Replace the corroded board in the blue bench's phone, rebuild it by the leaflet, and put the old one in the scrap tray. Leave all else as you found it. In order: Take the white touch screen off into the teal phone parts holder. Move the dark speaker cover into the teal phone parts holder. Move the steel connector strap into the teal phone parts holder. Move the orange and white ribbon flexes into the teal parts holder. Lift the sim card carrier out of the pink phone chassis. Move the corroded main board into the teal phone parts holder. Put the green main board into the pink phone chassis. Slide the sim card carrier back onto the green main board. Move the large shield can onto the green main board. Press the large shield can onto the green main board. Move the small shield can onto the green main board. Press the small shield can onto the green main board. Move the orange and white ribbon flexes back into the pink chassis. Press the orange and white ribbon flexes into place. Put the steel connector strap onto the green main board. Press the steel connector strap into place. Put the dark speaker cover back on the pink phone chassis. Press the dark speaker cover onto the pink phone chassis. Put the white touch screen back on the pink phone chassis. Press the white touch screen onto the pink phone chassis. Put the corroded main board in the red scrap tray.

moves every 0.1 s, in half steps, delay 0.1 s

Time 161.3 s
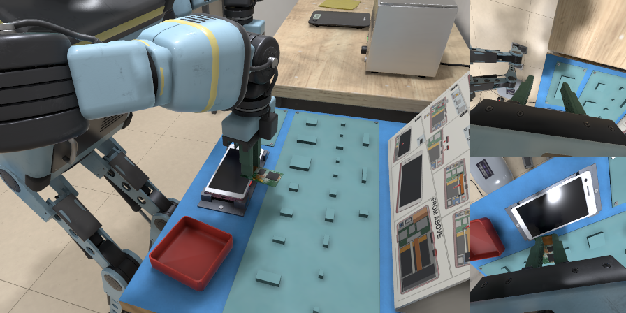C538 R502605370500600501549499587018e451535319 L501594454500600500595500470055e513548530

R423500419
R424500420
R426502421499502502500
R432502427
R442500437e422502463
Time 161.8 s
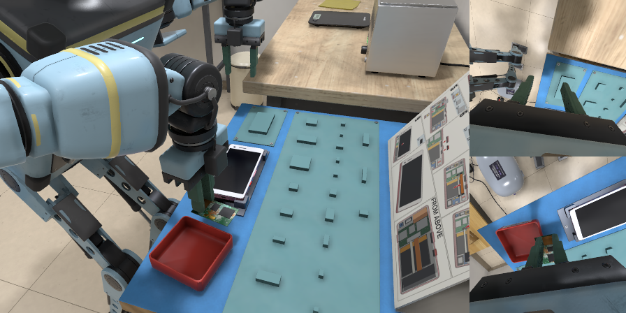C538 R482605349501600501550499587018e428535299 L501593454500600499595500470055e513548530

R458500457e441502474
R476500474e466502487
R491500488e485502494
R498500496
hold
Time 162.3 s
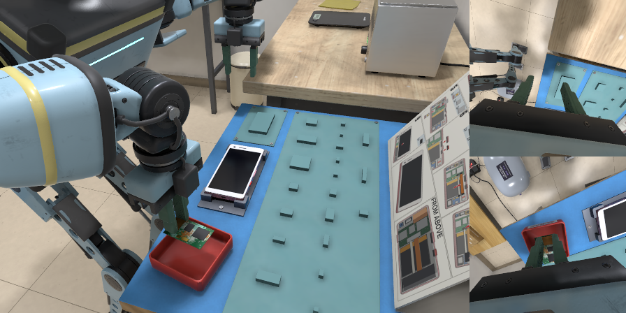C538 R474605340500600500550499587018e415536293 L501593454500600500595500470055e513548530

hold
hold
R496514500
R491530499
R491548499
R495558501
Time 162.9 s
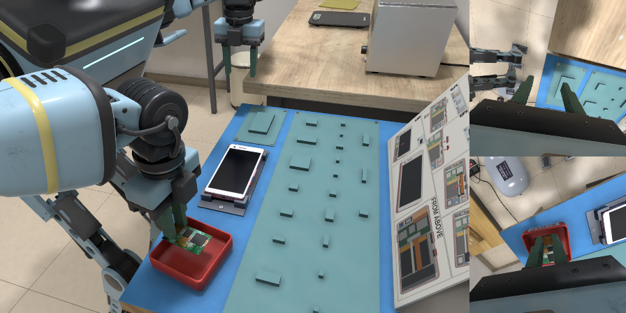C538 R472611340500600500550500586018e415539292 L501593454500600500595500470055e513548530

R499546502
R500526500
hold
R500502500501500498510
R500502500500500500508
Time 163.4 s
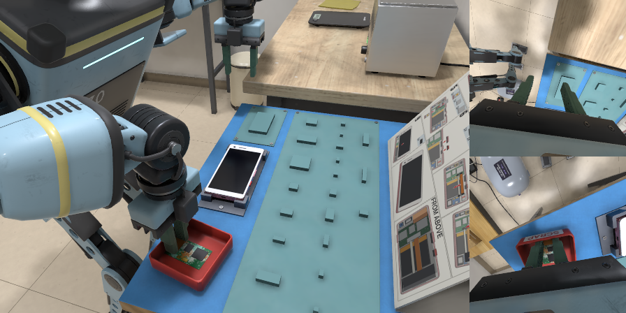C538 R472618340500600500550500587018e416543291 L501593454500600500595500470055e513548530

hold
hold
hold
hold
hold
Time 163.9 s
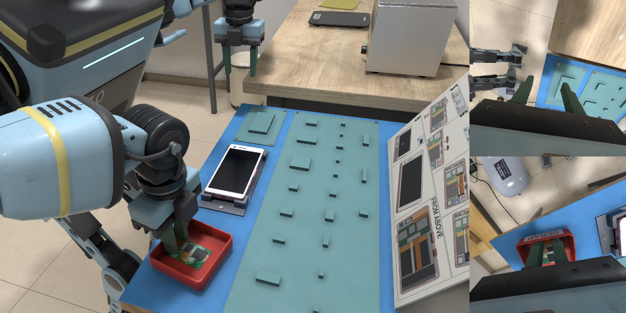C538 R472618340500600500550500587026e416543291 L501593454500600500595500470055e513548530

hold
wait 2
R500492500e497488501
R500478500
R500458500
R500446500
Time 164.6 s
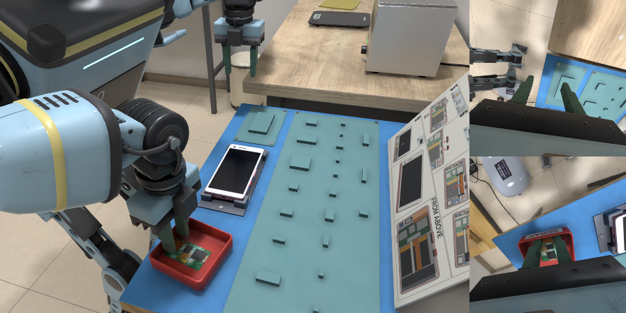C538 R472615340500600500550500587026e416541292 L501593454500600500595500470055e513548530

R496438500
R488440504500500500533
R465444512
R446448517e460474497
R439452520e460480497
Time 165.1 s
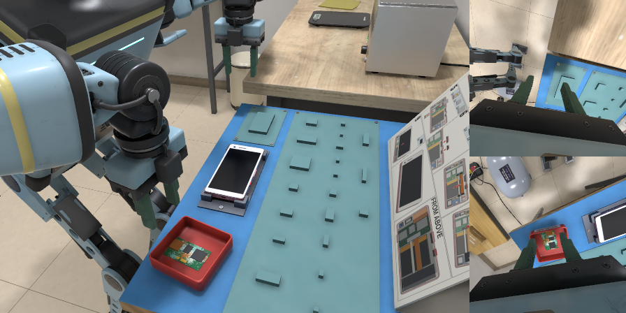C538 R467599342501600500550499587053e410535291 L501593454500600500595500470055e513548530

R444458520e466498494
R460470513e476508493
R475482506
R488492504
hold
